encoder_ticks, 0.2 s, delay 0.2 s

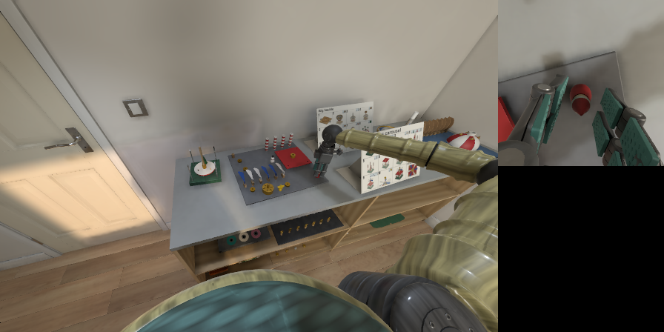R joints 109 84 58 103 89 78 -37, 607 -621 850, -2 0 -100, -83 56 1, 42. Torso joints 634. Base. Head -21 42. Camera 128 -33 1488, 69 -26 -68, -35 -94 0
3291,3003,2708,3225,3059,2936,1625,42,634,0,0,2048,1814,2531

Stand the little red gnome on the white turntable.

3291,3003,2708,3224,3061,2936,1623,14,634,0,0,2048,1814,2531
